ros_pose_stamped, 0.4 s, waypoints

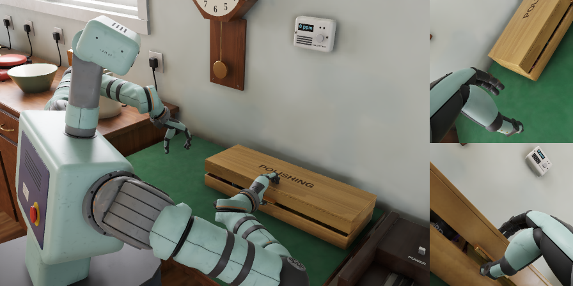R 580 -61 79, 73 20 -65, 63 17 76, 56, tips 12 3 104, 18 72 105, 3 72 105. L 443 237 132, -5 0 -100, -100 3 5, 60, tips 12 -3 105, 18 -75 105, 3 -75 105. Base. Camera -118 -790 733, 51 74 -45, 82 -57 0
right_pose: {position: {x: 0.5796, y: -0.0606, z: 0.0788}, orientation: {x: 0.554, y: 0.720, z: 0.333, w: 0.254}}
right_gripper: {position: 0.0564}
right_thumb: {thumb_x: 0.0120, thumb_y: 0.0034, thumb_z: 0.1043}
right_index: {index_x: 0.0179, index_y: 0.0722, index_z: 0.1053}
right_middle: {middle_x: 0.0034, middle_y: 0.0724, middle_z: 0.1052}
left_pose: {position: {x: 0.4434, y: 0.2366, z: 0.1320}, orientation: {x: 0.696, y: -0.718, z: -0.017, w: 0.019}}
left_gripper: {position: 0.0597}
left_thumb: {thumb_x: 0.0122, thumb_y: -0.0030, thumb_z: 0.1047}
left_index: {index_x: 0.0178, index_y: -0.0752, index_z: 0.1050}
left_middle: {middle_x: 0.0029, middle_y: -0.0753, middle_z: 0.1052}
base: {forward: 0.0000, left: 0.0000, turn_left: 0.000}

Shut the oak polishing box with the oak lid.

right_pose: {position: {x: 0.5794, y: -0.0604, z: 0.0765}, orientation: {x: 0.552, y: 0.718, z: 0.336, w: 0.258}}
right_gripper: {position: 0.0545}
right_thumb: {thumb_x: 0.0121, thumb_y: 0.0055, thumb_z: 0.1043}
right_index: {index_x: 0.0179, index_y: 0.0723, index_z: 0.1054}
right_middle: {middle_x: 0.0034, middle_y: 0.0717, middle_z: 0.1049}
left_pose: {position: {x: 0.4432, y: 0.2370, z: 0.1320}, orientation: {x: 0.696, y: -0.718, z: -0.016, w: 0.019}}
left_gripper: {position: 0.0601}
left_thumb: {thumb_x: 0.0122, thumb_y: -0.0027, thumb_z: 0.1047}
left_index: {index_x: 0.0178, index_y: -0.0754, index_z: 0.1050}
left_middle: {middle_x: 0.0030, middle_y: -0.0748, middle_z: 0.1052}
base: {forward: 0.0000, left: -0.0001, turn_left: 0.000}
